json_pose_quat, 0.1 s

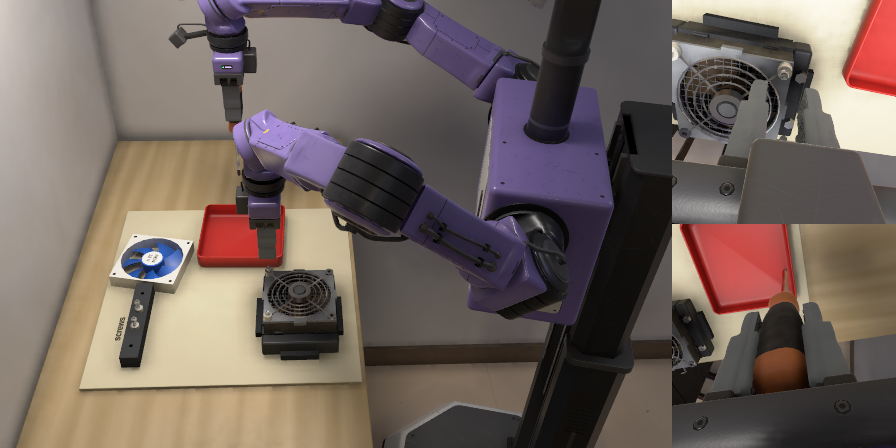R 586 -96 265, -1 1 -100, 24 -97 -1, 30. L 470 110 135, 0 1 -100, 25 -97 -1, 26. Camera 187 992 948, 14 -76 -64, -98 -20 2
{"right": {"position": [0.586, -0.096, 0.265], "rotation": [0.004, -0.993, -0.121, 0.004], "gripper": 0.030}, "left": {"position": [0.470, 0.110, 0.135], "rotation": [0.003, -0.992, -0.125, -0.001], "gripper": 0.026}}

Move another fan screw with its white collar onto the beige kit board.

{"right": {"rotation": [0.004, -0.993, -0.120, 0.004], "gripper": 0.020}, "left": {"position": [0.470, 0.110, 0.131], "rotation": [0.002, -0.992, -0.124, 0.000]}}
